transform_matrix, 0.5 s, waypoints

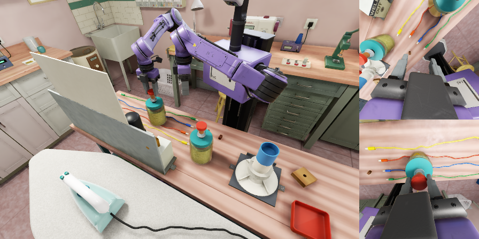R 537 -87 1055, 2 0 -100, 51 -86 1, 39. L 435 61 1103, 0 0 -100, -60 -80 0, 58. Camera 798 569 1508, -38 -62 -69, -81 59 -8
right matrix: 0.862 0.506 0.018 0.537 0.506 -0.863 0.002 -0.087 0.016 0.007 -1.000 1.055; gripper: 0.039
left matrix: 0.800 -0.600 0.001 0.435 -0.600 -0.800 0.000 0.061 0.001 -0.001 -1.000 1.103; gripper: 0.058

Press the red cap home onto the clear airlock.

right matrix: 0.862 0.507 0.002 0.538 0.507 -0.862 0.003 -0.087 0.003 -0.001 -1.000 1.055; gripper: 0.054
left matrix: 0.800 -0.600 -0.001 0.438 -0.600 -0.800 0.000 0.061 -0.001 0.001 -1.000 1.102
